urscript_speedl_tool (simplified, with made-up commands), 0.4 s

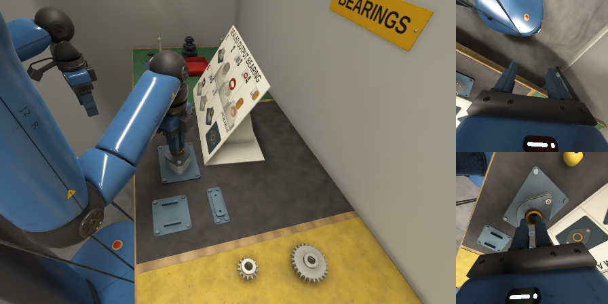R -103 460 463, 0 100 0, 43 0 90, 17. L -386 438 589, 0 100 0, -65 0 76, 60. Base. Camera 537, 6 71 70, 100 -9 0

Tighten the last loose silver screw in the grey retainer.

right: speedl(in_tool([0.053, 0.069, 0.000, 0.00, 0.00, -2.14]), a=5)
right: rq_move(209)
left: speedl(in_tool([0.000, 0.000, 0.000, 0.00, 0.00, 0.00]), a=5)
left: rq_move(92)
set_base([0.000, 0.000, 0.000])
